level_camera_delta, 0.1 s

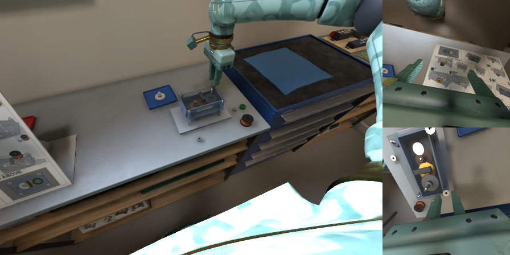R 84 331 445, 0 100 0, -37 0 93, 25. L -422 172 88, 1 100 0, -94 1 -35, 110. Base. Head -21 55. Camera 1278, 0 82 57, 100 0 0

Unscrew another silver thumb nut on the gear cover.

R500507500500500500500 L500500500 B500500500
